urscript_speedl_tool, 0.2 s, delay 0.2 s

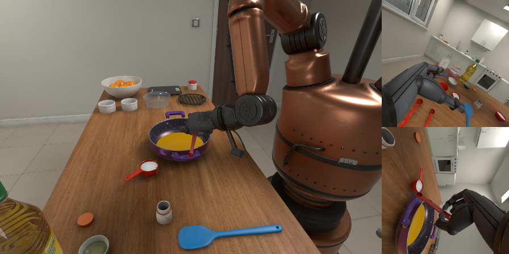R 15 315 518, -12 76 64, -98 -18 4, 4, tips 14 26 90, 15 48 92, 5 37 56, -8 35 50. L 270 291 152, -79 18 59, 60 0 80, 81, tips 13 10 103, 18 -89 104, 3 -89 105, -11 -90 102. Camera 501, 1 49 87, 100 -2 0

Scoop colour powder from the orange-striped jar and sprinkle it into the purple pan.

speedl(in_tool([0.077, 0.103, -0.060, -0.39, -0.21, -0.51]), a=5) # right
rq_move(254) # right
set_thumb([0.000, 0.000, 0.000]) # right
set_index([0.000, 0.000, 0.000]) # right
set_middle([0.000, 0.000, 0.000]) # right
set_ring([0.000, 0.000, 0.000]) # right
speedl(in_tool([0.000, 0.000, 0.000, 0.00, 0.00, 0.00]), a=5) # left
rq_move(0) # left
set_thumb([0.000, 0.000, 0.000]) # left
set_index([0.000, 0.000, 0.000]) # left
set_middle([0.000, 0.000, 0.000]) # left
set_ring([0.000, 0.000, 0.000]) # left
